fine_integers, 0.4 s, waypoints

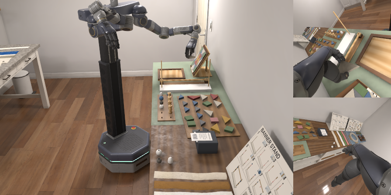R 544 -404 538, 3 0 -100, 100 -9 3, 96, tips 15 -12 123, 21 106 124, 4 106 125, -13 107 122, -28 104 102. L 387 491 207, 0 0 -100, -26 97 0, 38, tips 15 -20 124, 24 -72 125, 6 -73 125, -10 -43 56, -22 -42 51. Base. Camera 1884 -1320 1009, -67 58 -46, 67 74 -4
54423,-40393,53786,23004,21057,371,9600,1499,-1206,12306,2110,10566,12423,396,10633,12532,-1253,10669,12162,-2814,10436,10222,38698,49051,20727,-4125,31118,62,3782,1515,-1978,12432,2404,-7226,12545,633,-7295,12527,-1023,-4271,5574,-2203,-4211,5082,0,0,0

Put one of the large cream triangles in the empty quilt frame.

54448,-40421,53772,23010,21066,394,9600,1492,-1200,12307,2112,10562,12425,393,10631,12533,-1256,10666,12164,-2816,10434,10224,32923,48232,14614,3594,31175,16,2317,1602,-3114,12233,2312,-6723,12450,640,-6708,12411,-1026,-4262,5570,-2141,-4134,5112,8,-7,-1
